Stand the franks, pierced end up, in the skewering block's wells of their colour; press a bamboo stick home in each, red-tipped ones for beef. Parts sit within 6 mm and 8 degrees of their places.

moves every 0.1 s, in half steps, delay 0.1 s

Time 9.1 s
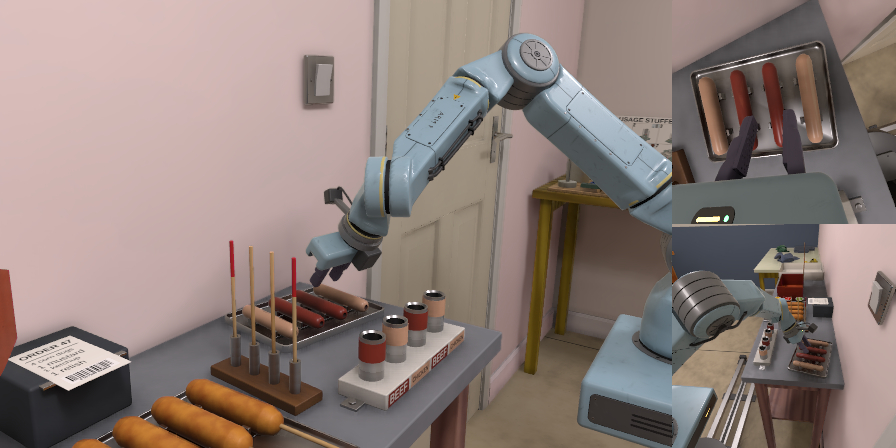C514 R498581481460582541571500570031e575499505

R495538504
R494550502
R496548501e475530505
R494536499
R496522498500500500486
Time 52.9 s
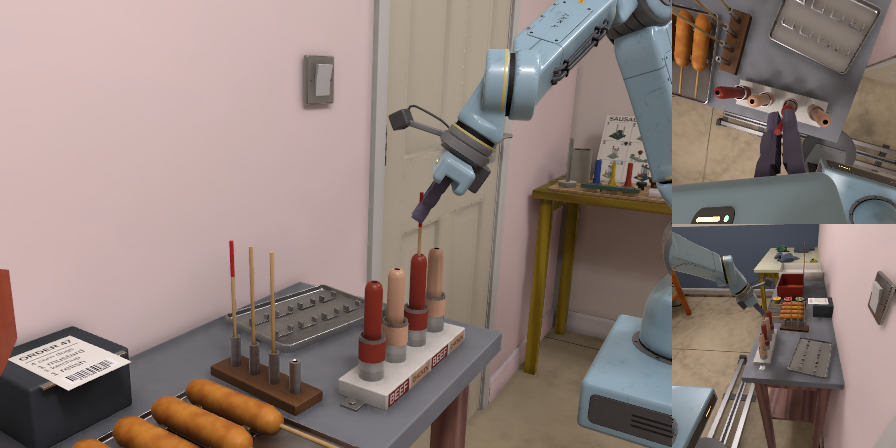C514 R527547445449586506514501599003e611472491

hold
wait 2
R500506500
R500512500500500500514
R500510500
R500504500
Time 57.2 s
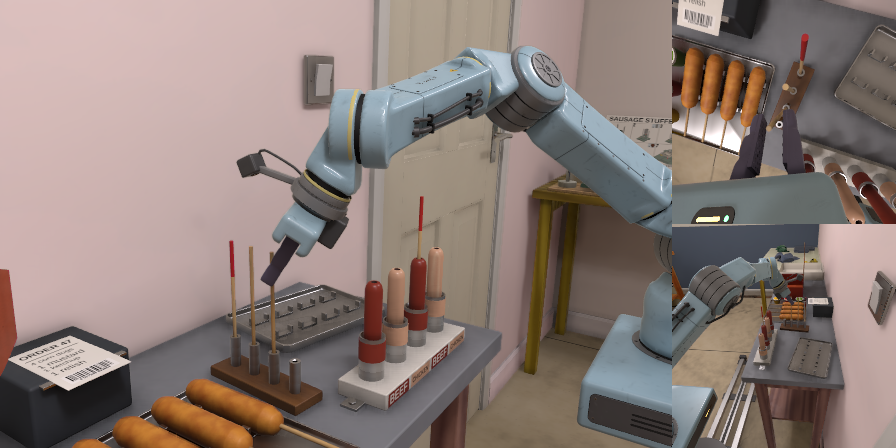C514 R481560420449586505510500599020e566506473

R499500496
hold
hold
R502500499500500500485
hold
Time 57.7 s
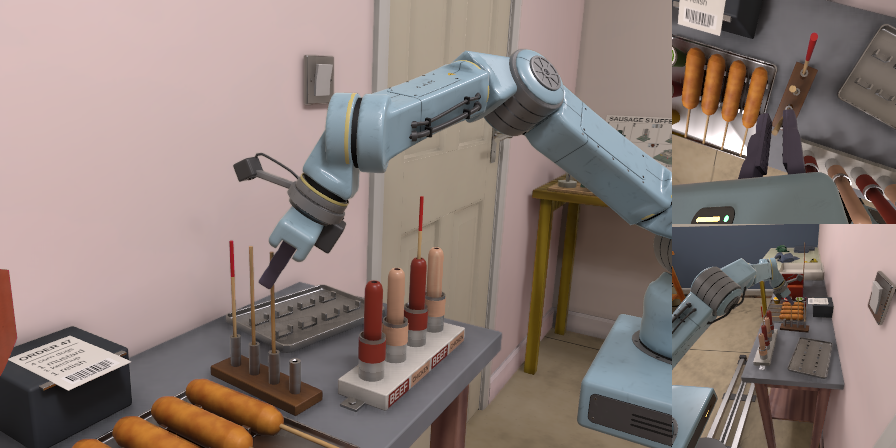C514 R481560419449586505510500599008e566506473

hold
hold
hold
hold
R500492500
R500482500
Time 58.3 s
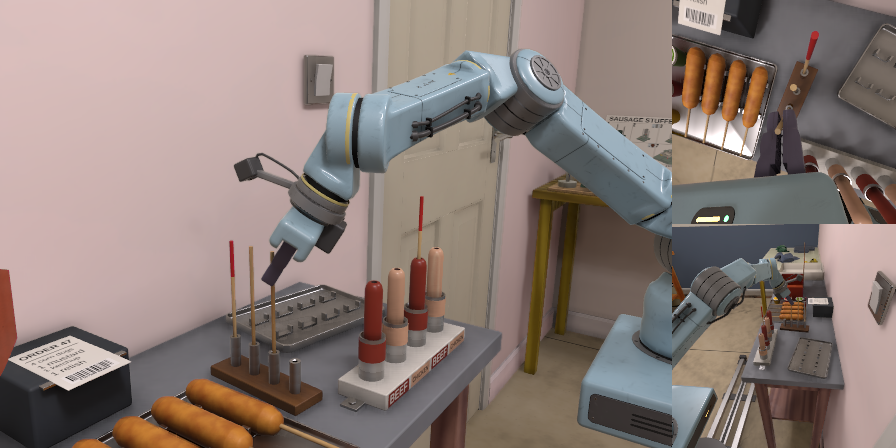C514 R481560419449586505510500599003e566506472

R500468500
R498458501
R500442500
R501434502
R515432511500498500500
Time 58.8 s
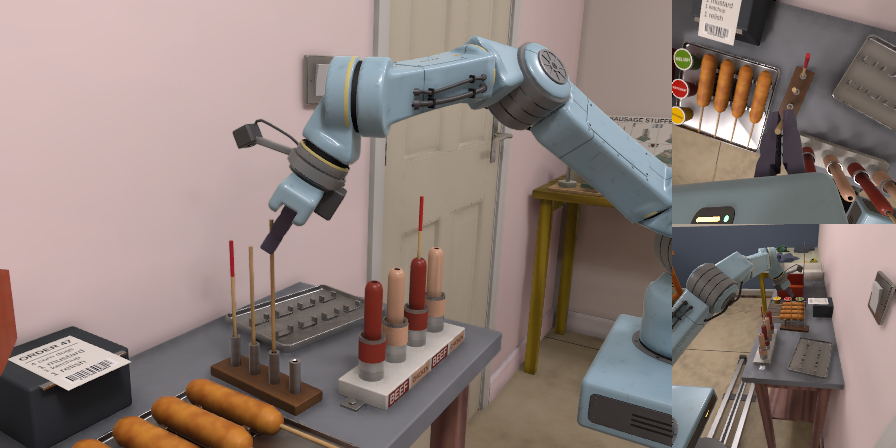C514 R481547419449586505510500599003e568503471

R529440523500496500500e526464531
R545446533500494500500e537454547
R555454538500492500500
R567458546500490500500
R572462552499490498500
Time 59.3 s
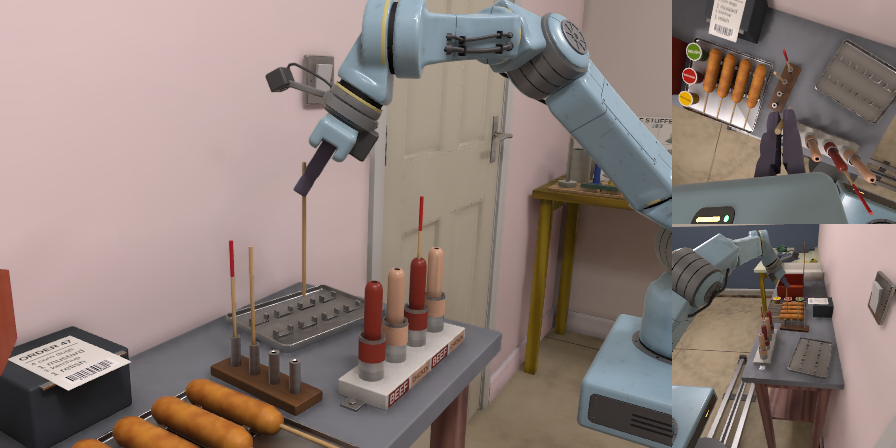C514 R494532428448586501503500600003e580490483

R576468557499490498500
R578472557499490498500
R581476557500490500500e590452555
R577480555500490500500e594456541
R569486552500490497500e593460527
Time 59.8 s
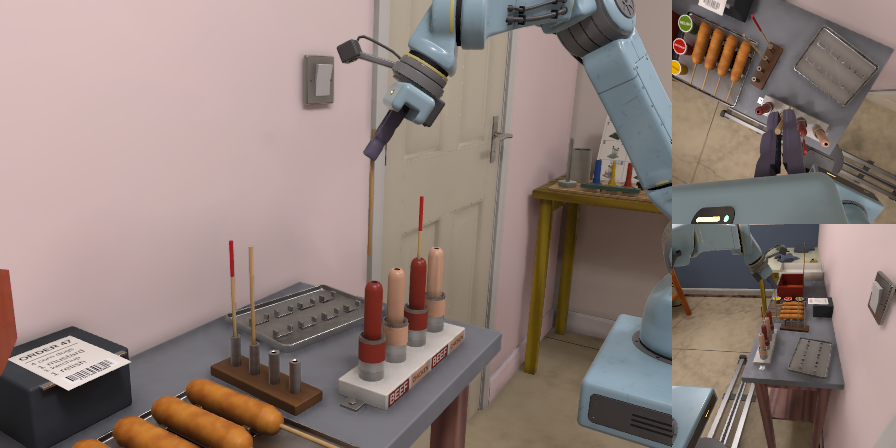C514 R517524445448585495493501600003e604476498

R563488544500490497500e582468518
R553492539500492500500e575476516
R548494536500494500500
R545496533499494498500e557488518
R540498529499494498500e541496534
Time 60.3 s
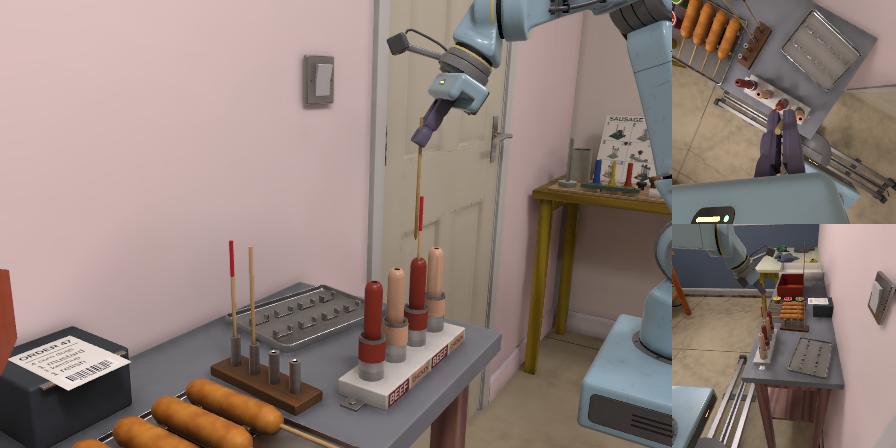C514 R531522454449585492486501599003e624469502

R539498528500496500500e527504548
R527502520500496500500e511508545
R512506511e499508530
R501506502e491508518
R500504497e487508513
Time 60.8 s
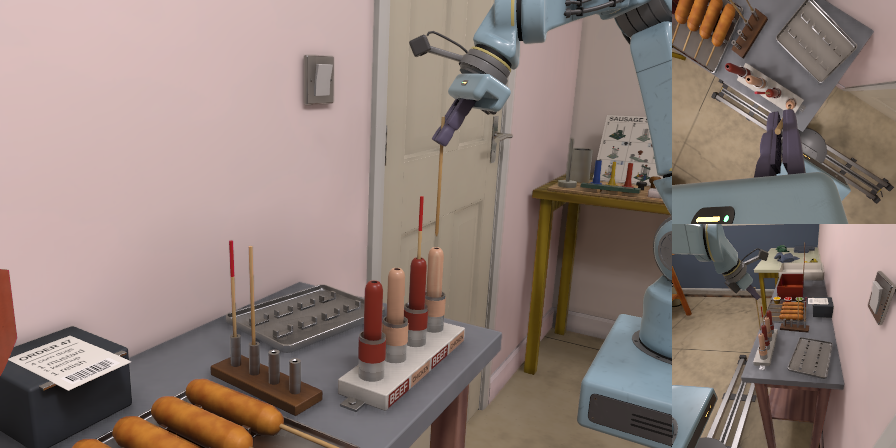C514 R535523458449585490483501599003e627471511

Re491506510
R498502501
hold
R500500500
hold
R500504500
R500512500e491504508
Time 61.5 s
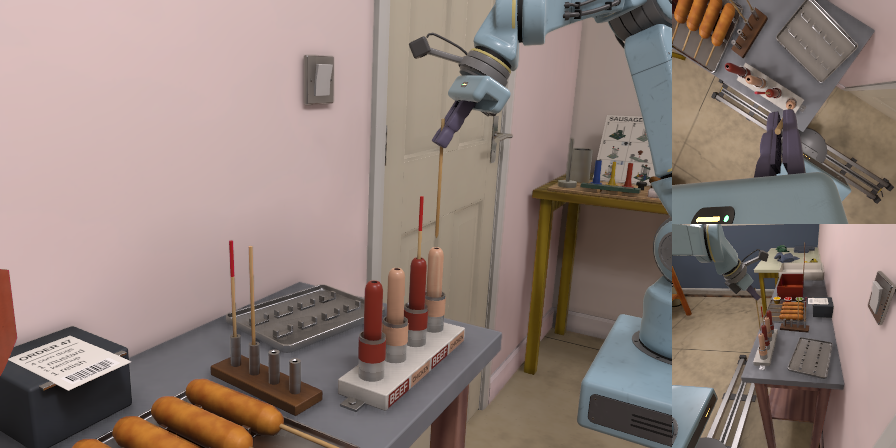C514 R535523458449585490483501599003e625471513

R500518500e486508514
R500522500e486508514
R500528500e486506509
R500538500e490504503
R500546500e490504498
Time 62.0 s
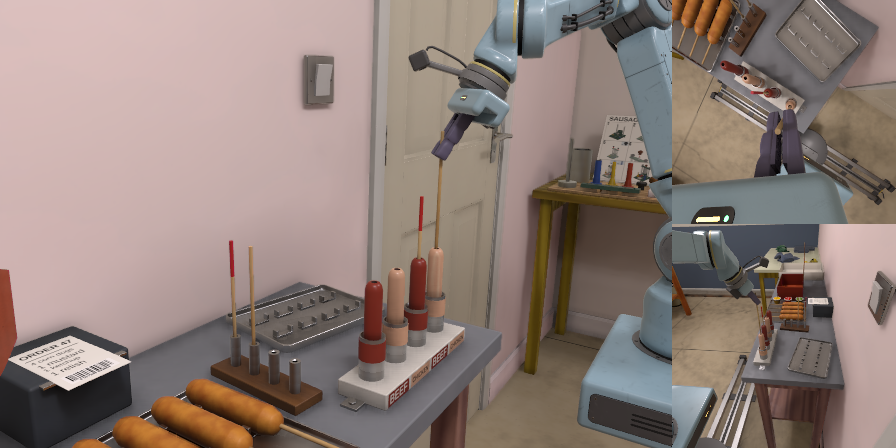C514 R535531458449585490483501599003e622473515

R502554499e489502496
R502558499
R500558500
R500552500
R500540500
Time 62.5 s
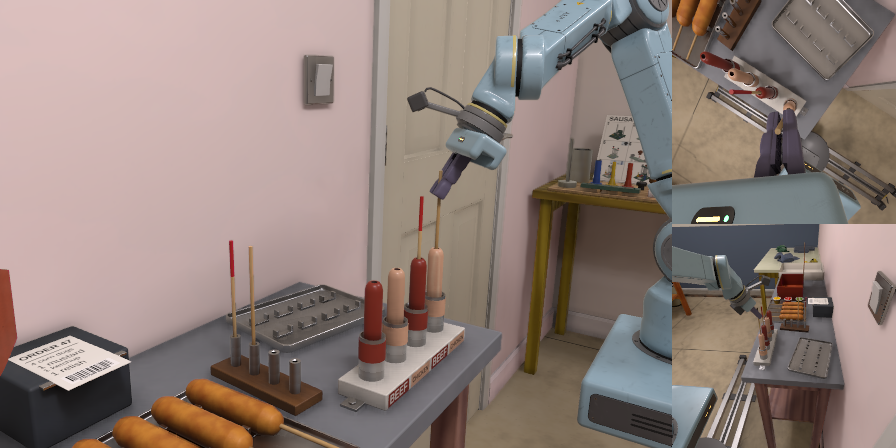C514 R535545457449585490484501599003e618473513

R500526500
R498516501
R498512501
hold
hold
R498504501
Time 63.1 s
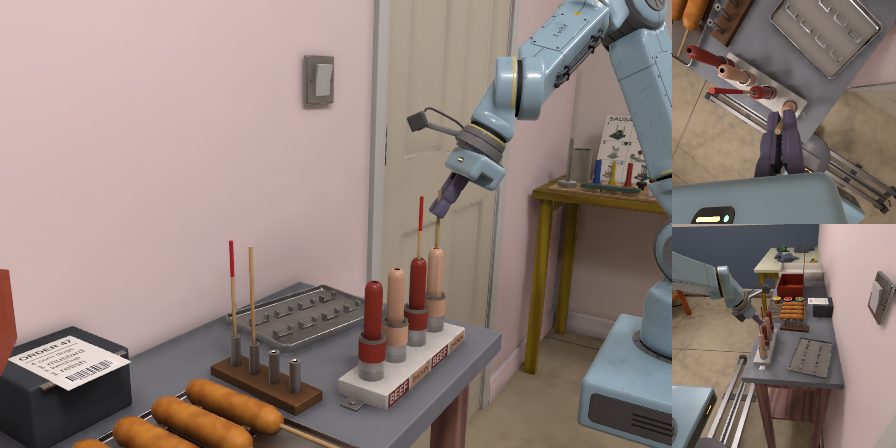C514 R535548457448585490483501599003e618473513

R500494500
R500490500
R502488499
R500492500
hold
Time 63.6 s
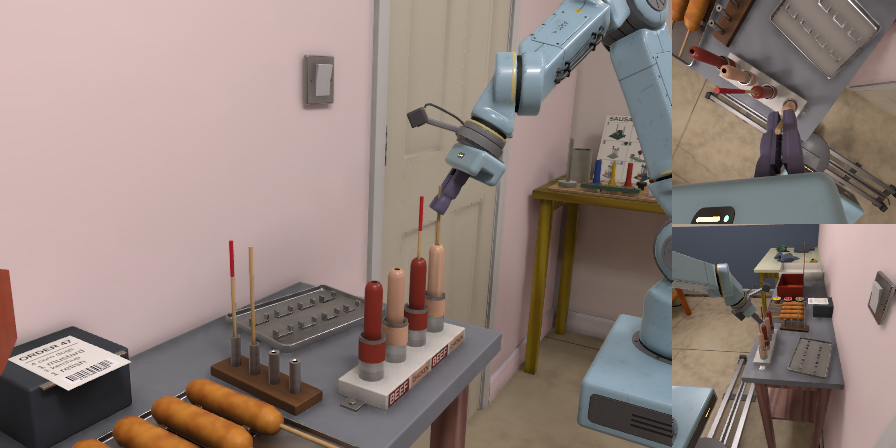C514 R535546457449585490483501599003e619473513

hold
hold
R500506500
R500512500500500500514
R502510499
R502504499
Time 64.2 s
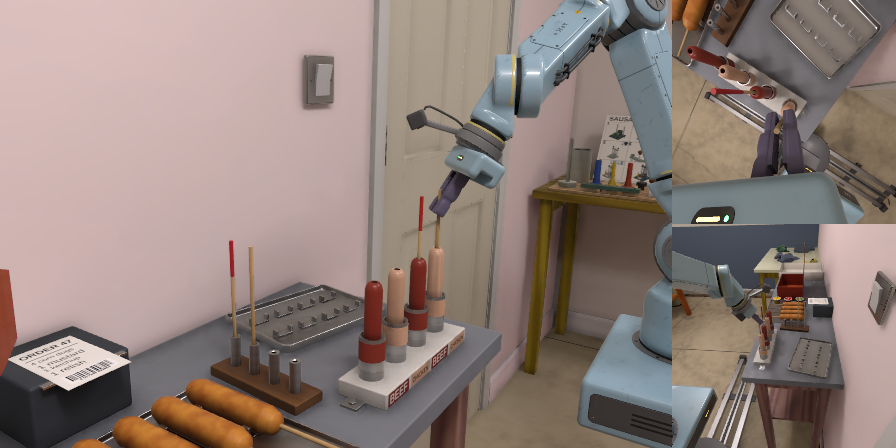C514 R535548457449585491483501599020e618473512

hold
hold
hold
R505496506
R512490511
R521476513
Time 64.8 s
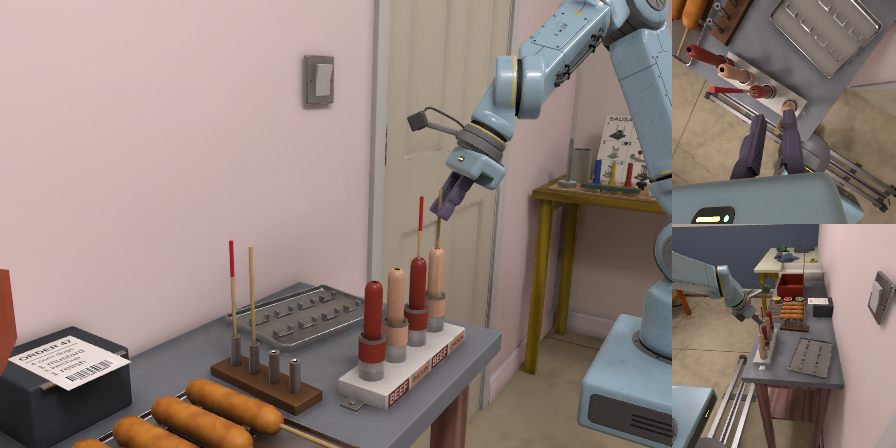C514 R536547458449585491483501599020e620473513

R525466511
R518460509500502500500
R504460502500504500500
R486464493502506499500
R470468483502508499500e480498475
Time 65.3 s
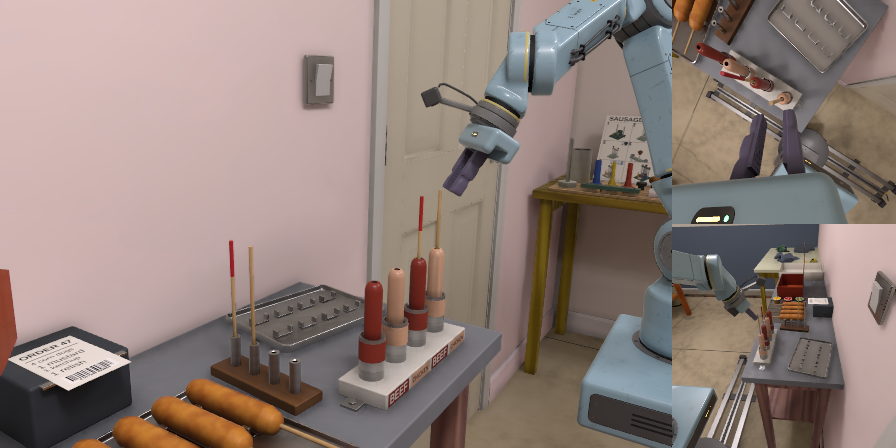C514 R539536460449585492486501599020e626472514

R453478471500508500500e462500467
R443486466500508500500e443506469
R441496463500510500500e423520486
R438502463500510500500e408534499
R433508460500508500500e398546496
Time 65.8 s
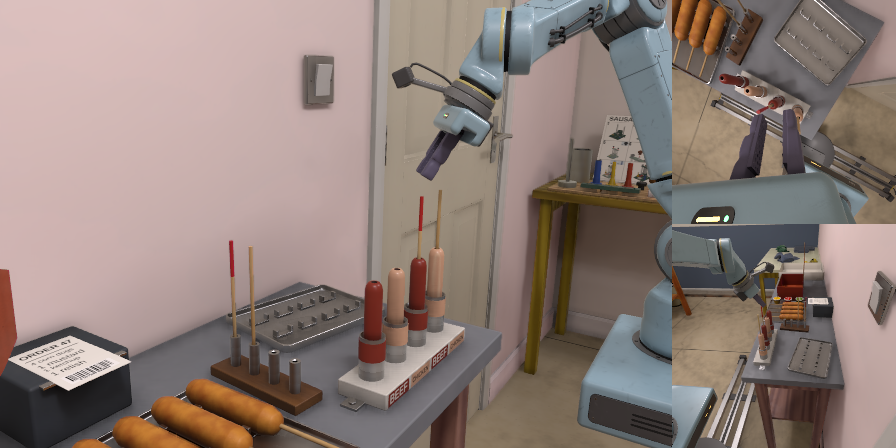C514 R525533451449586496495501600020e608476509

R422514453501510502500e397548476
R414520449501510502500e403546455
R413524445500510500500e409548443
R415526448498510501500e417550441
R415528451500510503500e423554439
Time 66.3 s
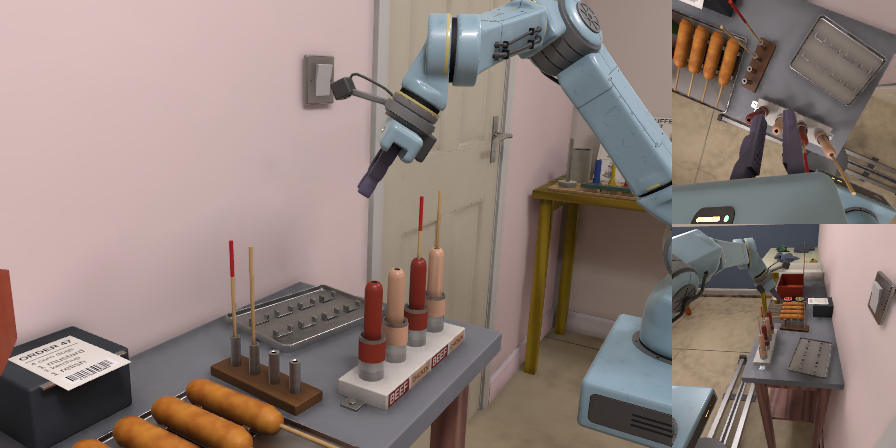C514 R504538438450586501503501600020e582489497

R420528454500510503500
R427528459500508500500
R438526466500506500500
R447526474498504501500
R462522482498504501500
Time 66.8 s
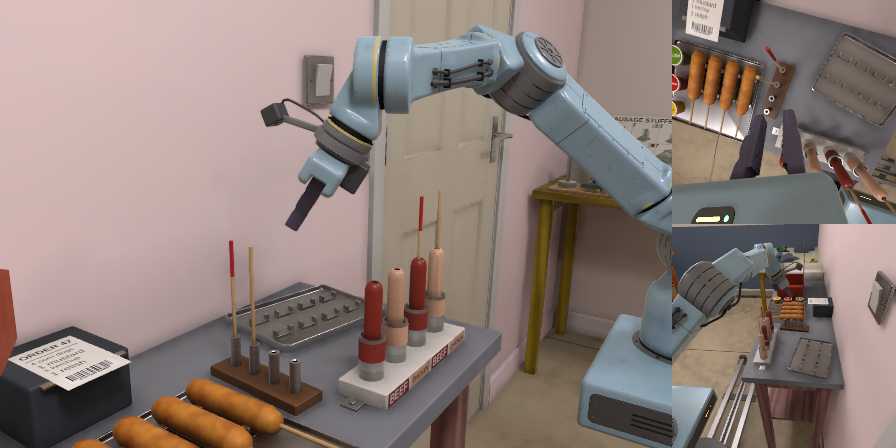C514 R484547426450586505511501599020e567503482

R476516494
R489512499
R494506502
R498502501
R500502500
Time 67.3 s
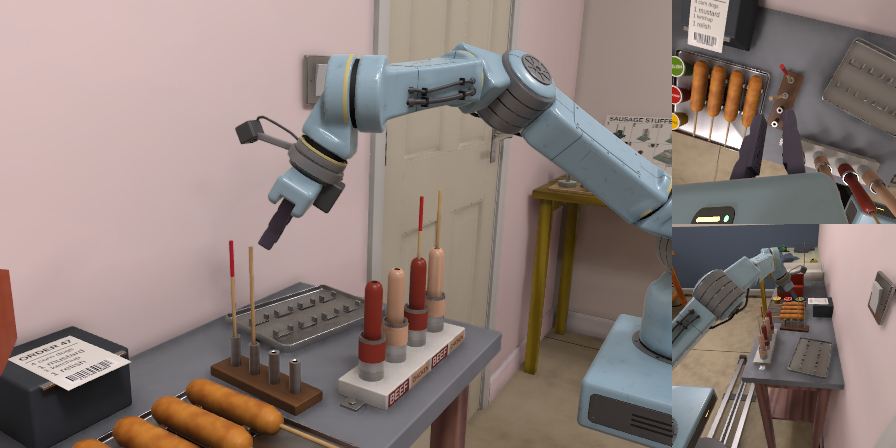C514 R480550426450586506513501599020e565506479

hold
hold
R491512502
R481526503
R476536502
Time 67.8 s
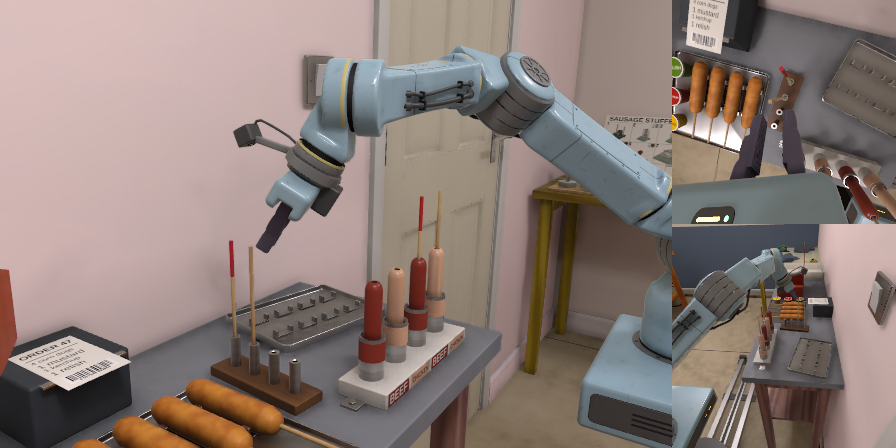C514 R478554426450586506513501599020e564508479

R479536499
R483530498501498502500
R486522496501498502494
R492512494500500500500
R496506493
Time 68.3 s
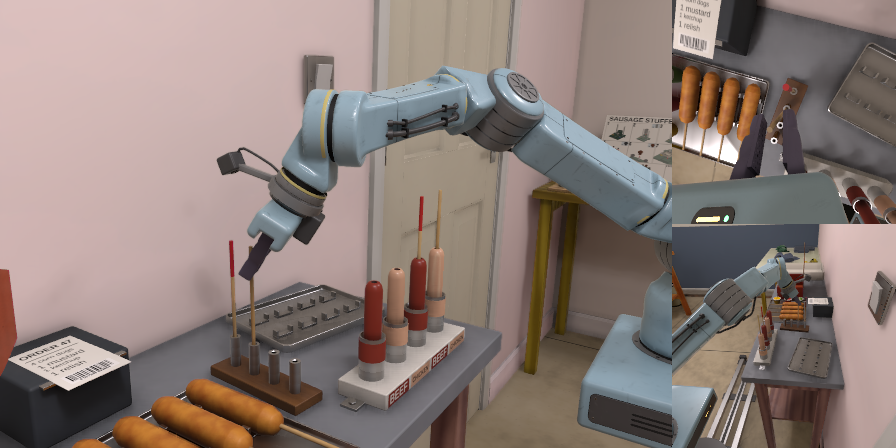C514 R474560425449586506512500599020e561513477

hold
hold
R500500500500500500481
R502498499
hold
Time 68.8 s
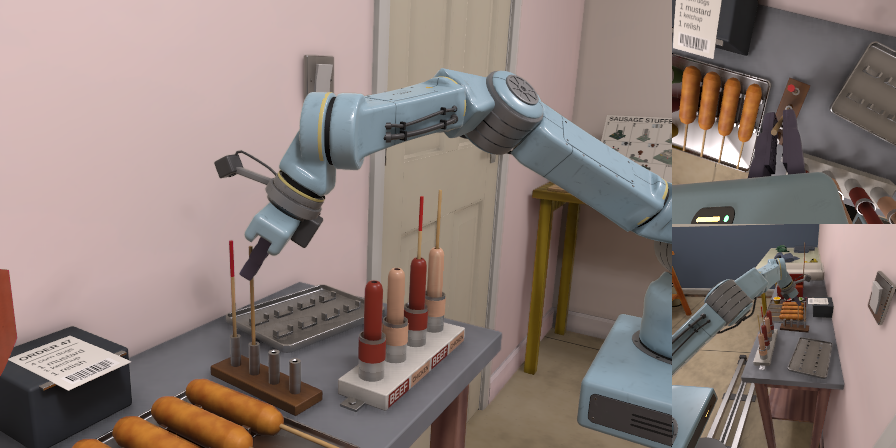C514 R474560425449586506512501599004e560514477

hold
hold
hold
R500492500e497504503
R500482500
R498470501
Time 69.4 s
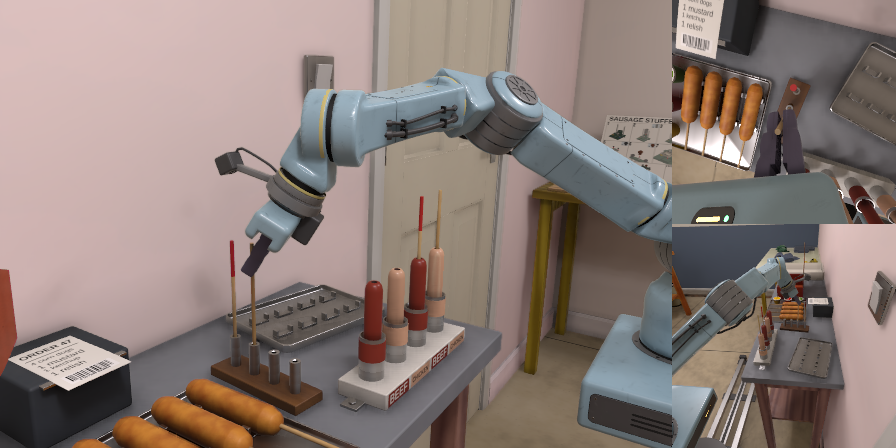C514 R474558425449586506512500599003e560514477

R500458500
R500442500
R503432500
R518434503
R538438508
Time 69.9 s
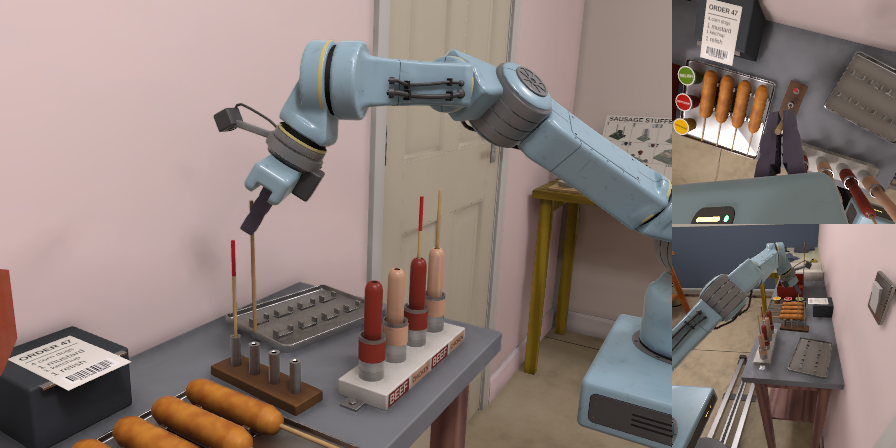C514 R476543425450586505512501599003e564509474

R557440512
R571448514
R580454515500498500500e554438546
R585458518e560438547
R588464518e566440542
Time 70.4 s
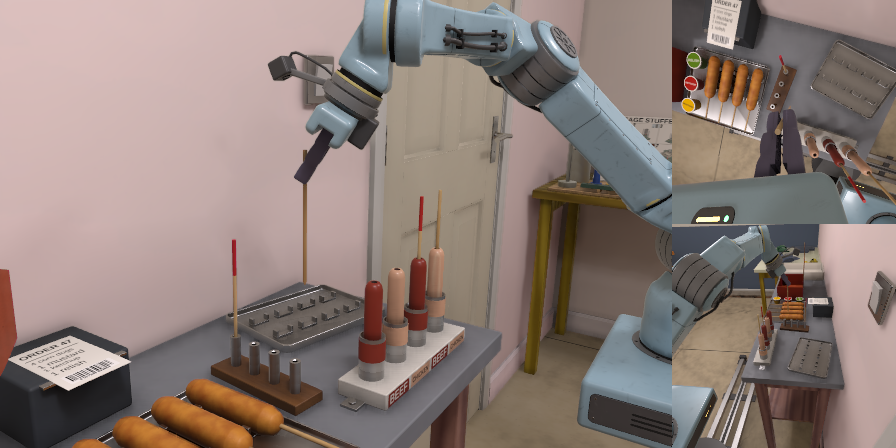C514 R495529429449586505511501599003e577492485

R588470515
R582476515
R575480516500498500500
R563486513
R547494510
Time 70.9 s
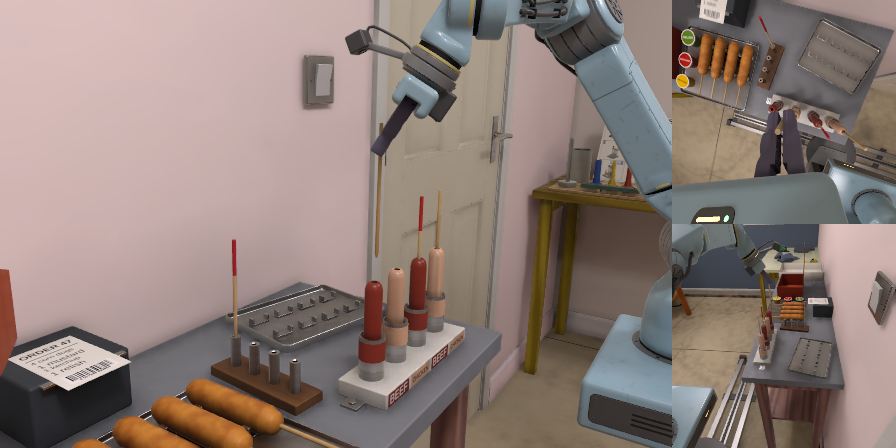C514 R516523433448585505510501600003e596479492

R522502505
R507506502
hold
R500502500
hold
hold
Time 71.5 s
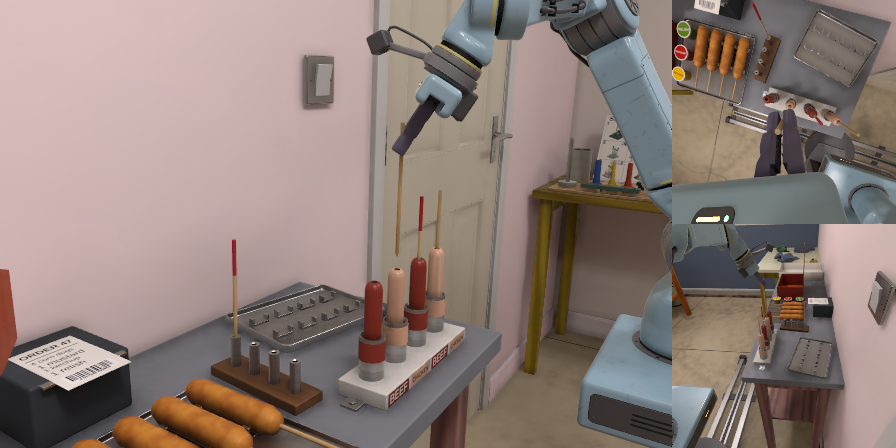C514 R519523433448586505510501600003e599477493

hold
R500508500
R499516498e491506505
R499522498
R500526500
R502532499
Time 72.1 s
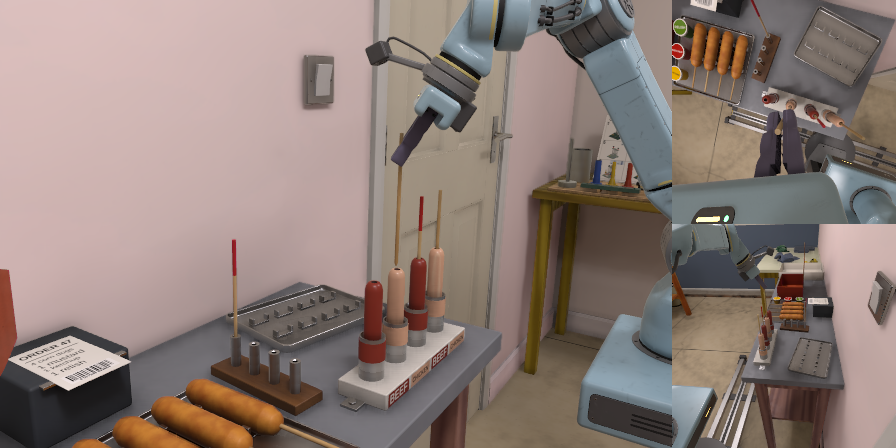C514 R519528433449586505510501600003e597478494

R500542500
R500550500
R500556500
R500558500e479514507
R500558500
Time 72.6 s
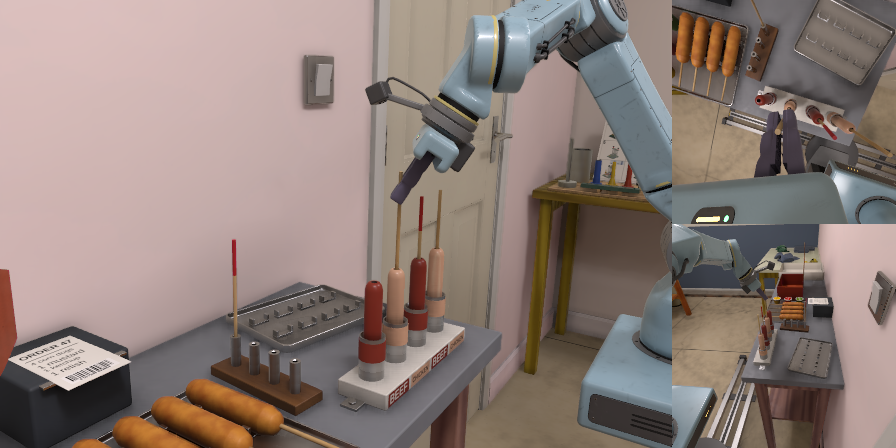C514 R519541433448586505510501600003e594481494

R498548501
R500534500
R498520501
R498512501
hold
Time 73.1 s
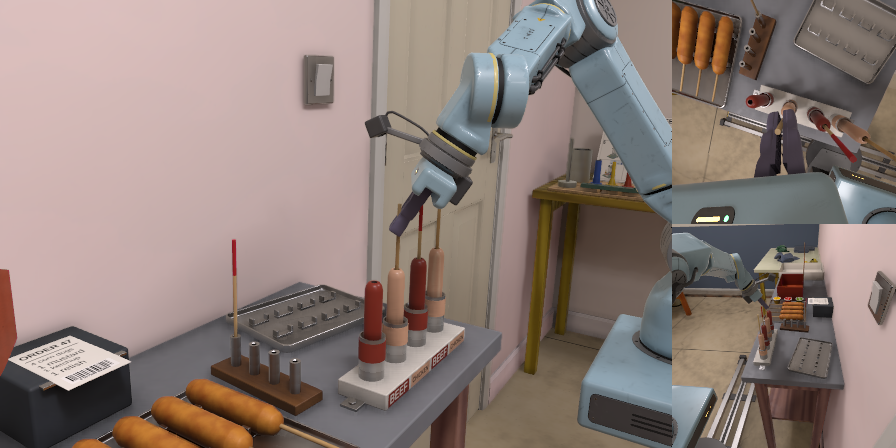C514 R519548433448585504510501600003e592482494

hold
R498502501
R500494500
R502490499
R502488499
R500492500
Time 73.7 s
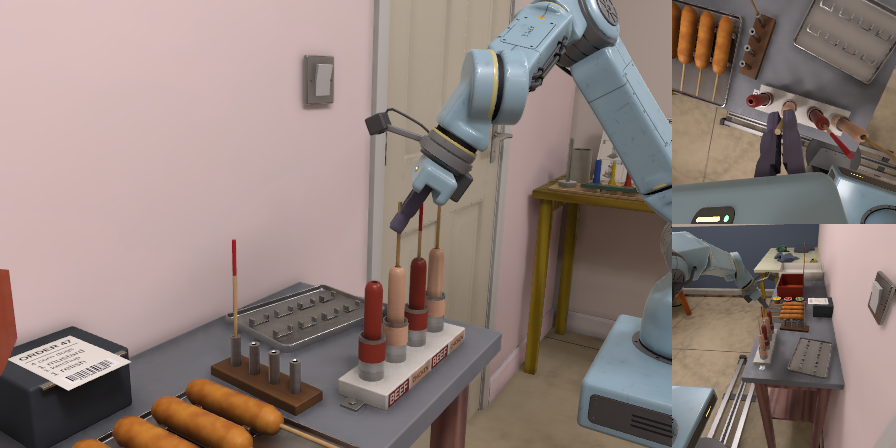C514 R519547433449586505510500600003e592482494

hold
hold
R499498498
hold
R500500500
hold
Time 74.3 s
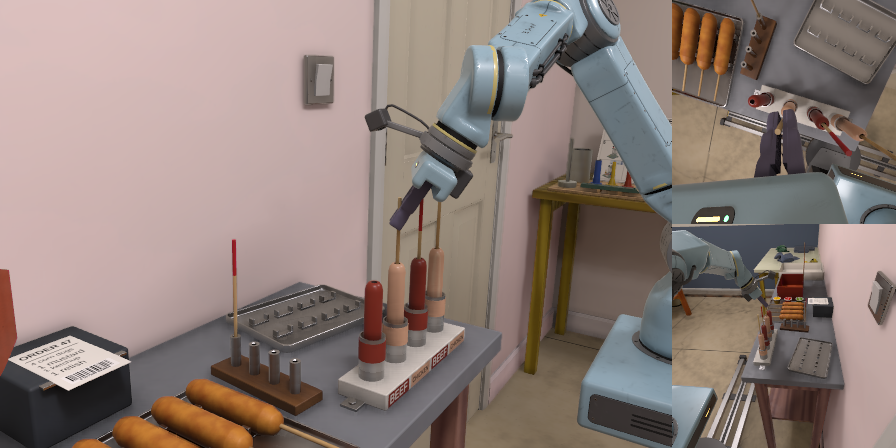C514 R519546433449586505510501600003e592481494

R500506500
R500512500499500498514
R500510500
R500504500500500500500
hold
hold
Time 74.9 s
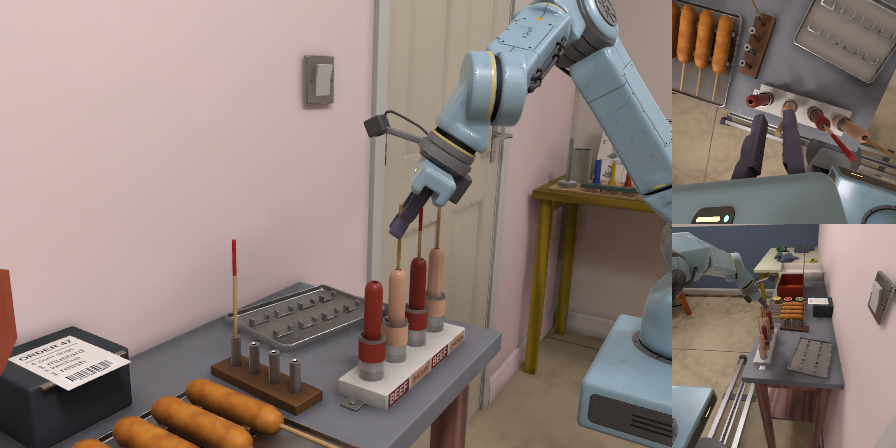C514 R519548433449586504510501599020e592482494

hold
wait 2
R508496504
R516490507e515492508
R525476508e523486509
R525466508
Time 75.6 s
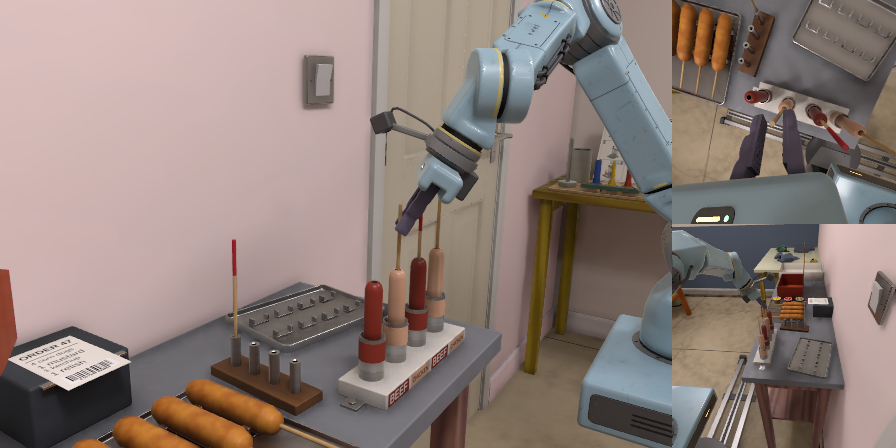C514 R523544434449586504510501600020e595480496

R520462502
R508464501502498499500
R490466503
R473472505
R454482501
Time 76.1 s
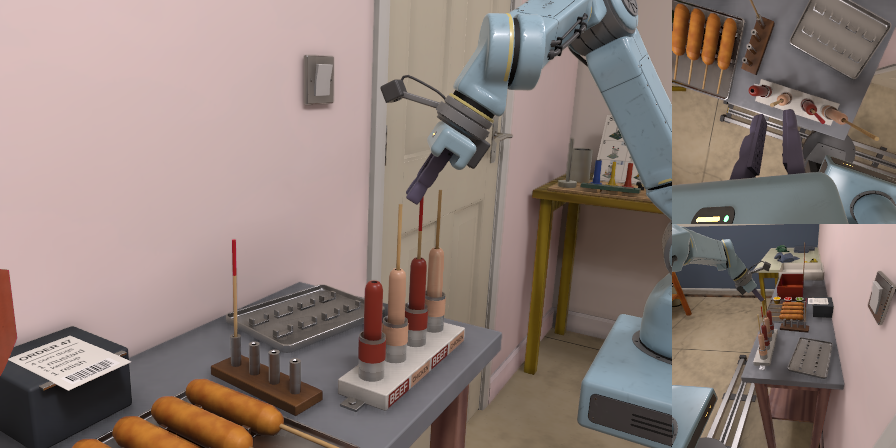C514 R522536435449586504509500600020e598478496

R442492499500502500500
R432502497e441536492
R424510496500502500500e436544488
R417518494500502500500e432548481
R414522491501502502500e433552475
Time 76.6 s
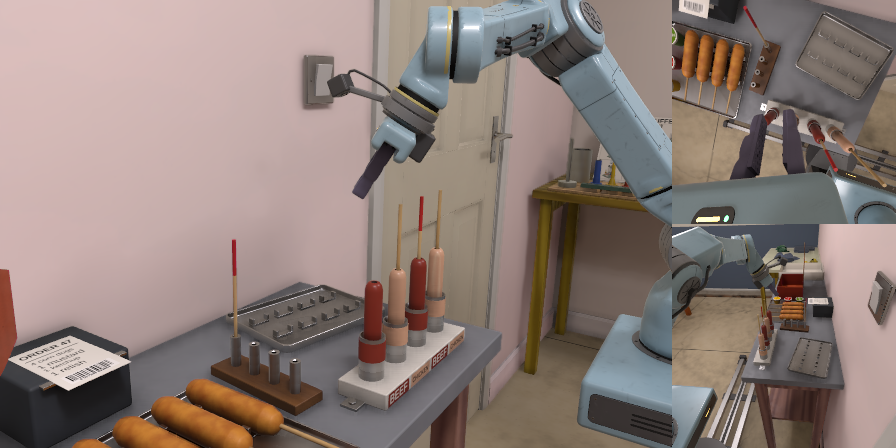C514 R501538434450586505511500599020e583488493

R414526491501502502500e435556471
R414528491498504501500
R421530490
R428530492
R440528493500502500500
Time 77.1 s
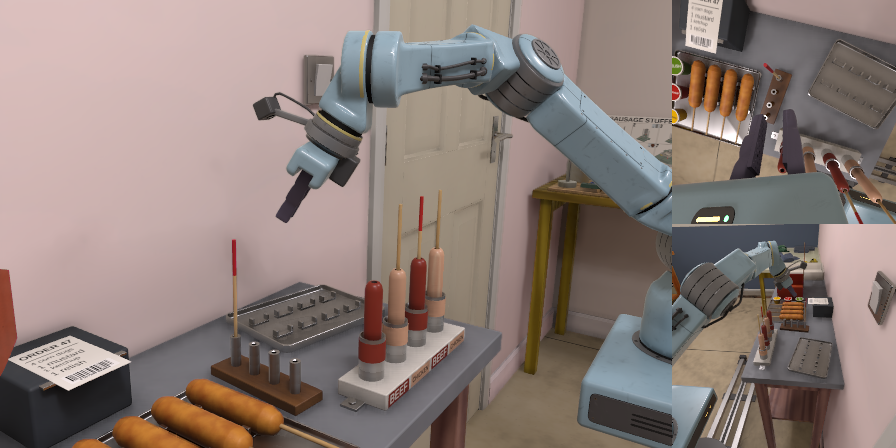C514 R480546432450586506513501599020e567503484

R452524496
R469520497
R484514500500500503500
R496508501
R498504501
